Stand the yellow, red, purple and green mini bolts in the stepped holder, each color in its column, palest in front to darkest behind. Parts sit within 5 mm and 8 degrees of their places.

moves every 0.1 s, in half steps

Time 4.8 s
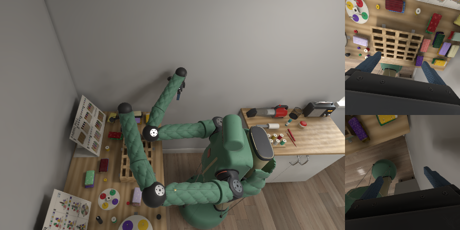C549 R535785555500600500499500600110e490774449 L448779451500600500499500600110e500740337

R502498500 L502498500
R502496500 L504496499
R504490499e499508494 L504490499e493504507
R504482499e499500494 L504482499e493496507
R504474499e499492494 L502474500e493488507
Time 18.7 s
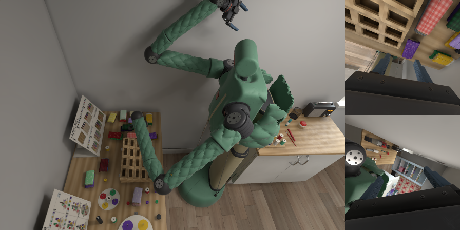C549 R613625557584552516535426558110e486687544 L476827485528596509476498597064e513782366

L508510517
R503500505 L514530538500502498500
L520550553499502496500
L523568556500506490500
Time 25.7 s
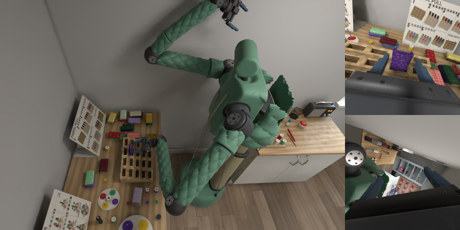C549 R613625556584552516535426558110e486688544 L456829453408538493493500600070e529775338

L565458551502500465500e472492521
L556478568505498448500e460500540
L549492575507498437494e454504551
L544504578505500431500e450508562
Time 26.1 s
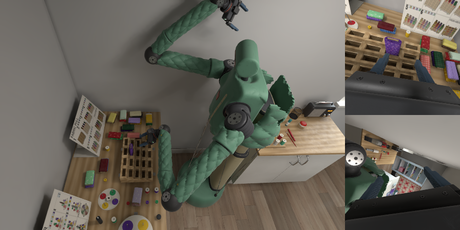C549 R613625557584552516535426558110e486688544 L468824464425566494492499600070e523774344

L540512581505500429500e452512568
L537518584507498429500e455518575
L535524586508498426500e459524583
L532532581506498427500e467530583
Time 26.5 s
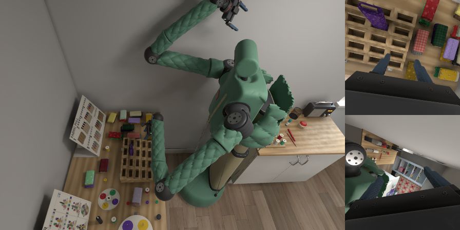C549 R613625556584552516535426558110e486688544 L475828481466594497491500600064e514778359

L530538579506498427500e474536586
L526550572508500425500
L522560561508500426500
L513566542507498441500
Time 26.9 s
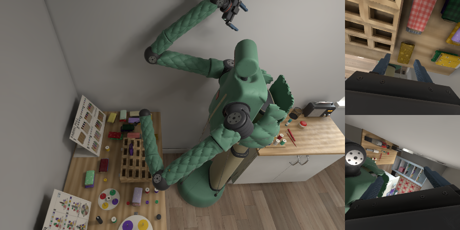C549 R613625557584552516535426558110e486688544 L480838495518598502490500600064e511786375

L508564527505498458500
L505550511503500477500
L503528503500500492500
L502512500
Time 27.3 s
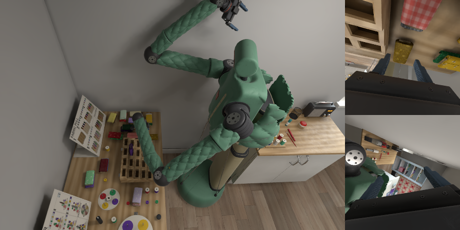C549 R613625557584552516535426558110e486687544 L481849499538593504490500599064e513791382

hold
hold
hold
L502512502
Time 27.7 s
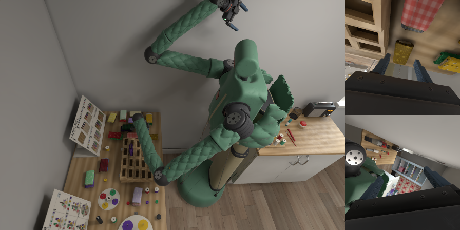C549 R613625557584552516535426558110e486688544 L481850499537593504489500599064e513792382

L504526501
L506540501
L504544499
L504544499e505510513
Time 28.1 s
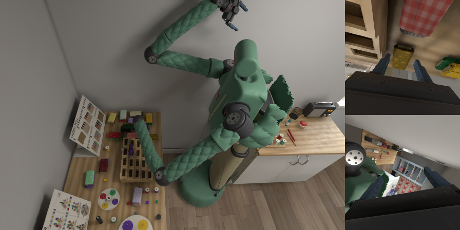C549 R613625557584552516535426558110e486688544 L481857499537593504489500599064e514794383

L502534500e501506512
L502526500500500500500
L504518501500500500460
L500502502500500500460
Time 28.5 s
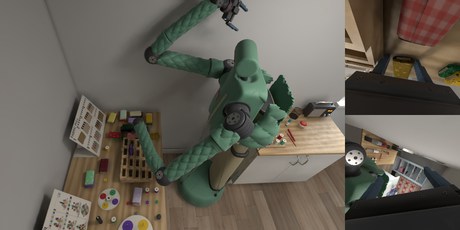C549 R613625557584552516535426558110e486688544 L481863499537593504489500599064e515795384

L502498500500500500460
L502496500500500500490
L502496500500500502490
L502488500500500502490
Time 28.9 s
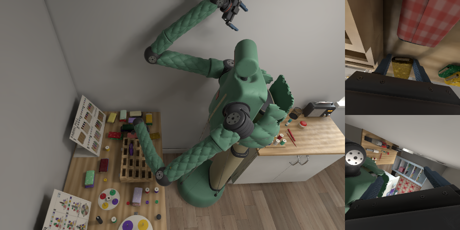C549 R613625557584552516535426558110e486688544 L481863499537593504489500599057e515795383

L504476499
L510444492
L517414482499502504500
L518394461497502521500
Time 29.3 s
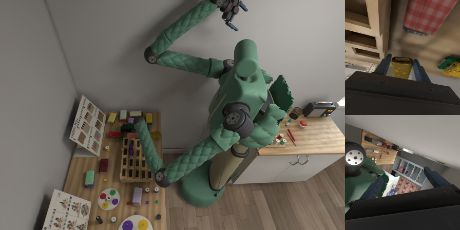C549 R613625557584552516535426558110e486688544 L483853497536593504490500599057e515793379

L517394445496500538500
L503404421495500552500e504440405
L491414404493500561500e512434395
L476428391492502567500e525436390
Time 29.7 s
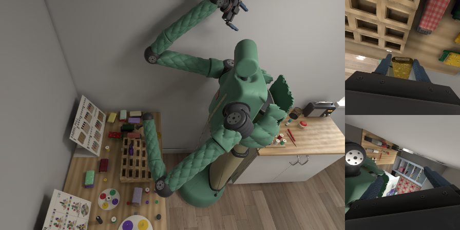C549 R613625556584552516535426558110e486687544 L483834482502600501490499600057e516781360

L464438383493502569500e542442384
L453450379493500569500e555446386
L445458379493500569500e564450392
L441468382492502567500e571456402
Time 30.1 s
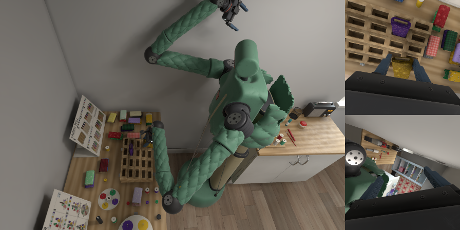C549 R613625556584552516535426558110e486688544 L474823457454589497491499600057e527770336

L437470383492502567500e575460412
L433474384493500569500e576464420
L430478388494500567500e573472433
L428482389495500559500e564472445
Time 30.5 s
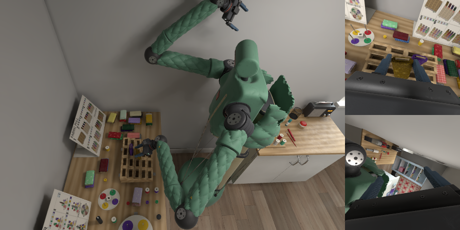C549 R613625556584552516535426558110e486688544 L460818433419558494492499600057e543762319

L427484391494500548500e553472453
L429490401496500529500e535470466
L436498416
L456502448
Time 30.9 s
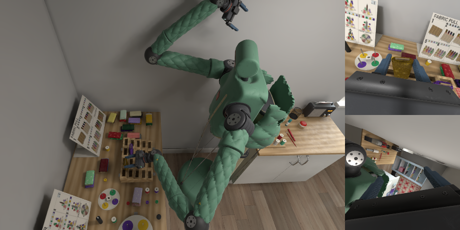C549 R613625556584552516535426558110e486688544 L445816412407537493493500600057e552755310

L480506476500500500500
L497506495
hold
hold
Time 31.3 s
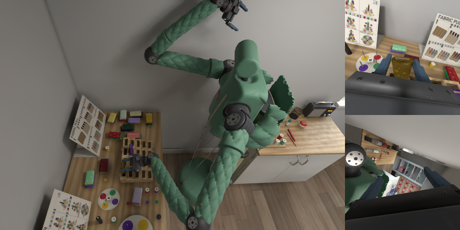C549 R613625556584552516535426558110e486688544 L442818409407537493493500600057e553754310

hold
L500496502494500499500
L500494502487500499500
L501494504483500498500
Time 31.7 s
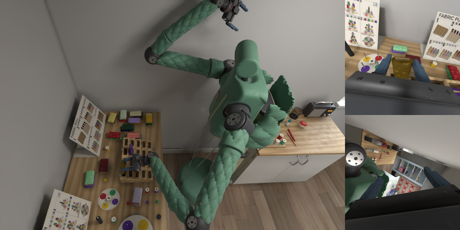C549 R613625556584552516535426558110e486688544 L442817409408538491493505600057e552754310

L503494503479498498500
L503494503481498498500
L503494503485500499500
hold
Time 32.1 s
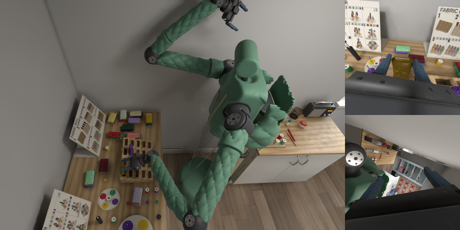C549 R613625556584552516535426558110e486688544 L442817409408537487493517598057e550755312

hold
hold
hold
L502504502
L502510500
